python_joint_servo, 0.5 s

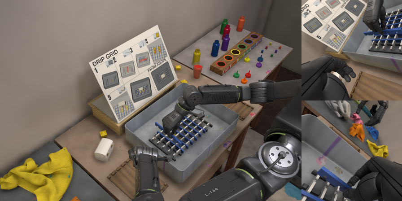R joints 45 12 -60 81 60 -60 -30, 498 78 94, 5 3 -100, 18 98 4, 0, tips 13 32 105, 14 46 106, 6 37 55, -8 35 49, -18 35 44. L joints 98 79 -124 119 63 -31 22, 450 294 162, 0 0 -100, -87 49 0, 44, tips 12 -11 104, 20 -67 105, 5 -68 105, -8 -34 55, -18 -33 50. Torso joints 804. Base. Camera 14 691 1060, 50 -51 -70, -71 -70 0
right.servo_j([0.780, 0.212, -1.048, 1.416, 1.041, -1.055, -0.524])
right.gripper.move(0.000)
right.move_thumb(0.013, 0.032, 0.105)
right.move_index(0.014, 0.046, 0.106)
right.move_middle(0.006, 0.037, 0.055)
right.move_ring(-0.008, 0.035, 0.049)
right.move_little(-0.018, 0.035, 0.044)
left.servo_j([1.711, 1.385, -2.158, 2.082, 1.106, -0.547, 0.392])
left.gripper.move(0.044)
left.move_thumb(0.012, -0.011, 0.104)
left.move_index(0.020, -0.067, 0.105)
left.move_middle(0.005, -0.068, 0.105)
left.move_ring(-0.008, -0.034, 0.055)
left.move_little(-0.018, -0.033, 0.050)
torso.move(0.804)
base.move(0.000, 0.000, 0.000)

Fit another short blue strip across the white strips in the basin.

right.servo_j([0.772, 0.124, -1.079, 1.211, 1.150, -0.998, -0.800])
right.move_thumb(0.014, 0.041, 0.102)
right.move_index(0.015, 0.037, 0.103)
right.move_middle(0.006, 0.037, 0.056)
right.move_ring(-0.008, 0.034, 0.050)
right.move_little(-0.018, 0.034, 0.045)
left.servo_j([1.711, 1.385, -2.158, 2.083, 1.106, -0.547, 0.393])
left.move_thumb(0.012, -0.011, 0.105)
